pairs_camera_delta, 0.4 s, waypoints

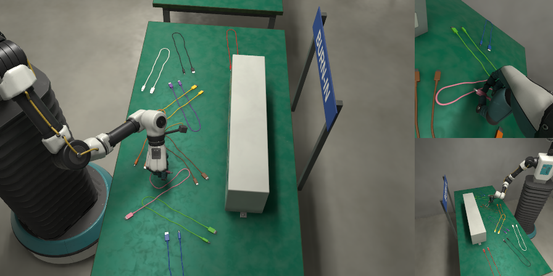R -159 136 1492, 10 58 81, -5 81 -58, 1, tips 19 34 106, 19 54 108, 7 45 62, -10 43 56, -22 41 51. Base. Camera 1344, 3 -57 -82

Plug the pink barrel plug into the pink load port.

position x=-1 y=+0 z=+0 grip=-1 thumb thumb_x=+0 thumb_y=+4 thumb_z=-3 index index_x=+2 index_y=-9 index_z=-5 middle middle_x=+0 middle_y=+0 middle_z=+1 ring ring_x=+0 ring_y=-1 ring_z=+0 little little_x=+0 little_y=+0 little_z=+0 | base forward=+92 left=+15 turn_left=+0.0
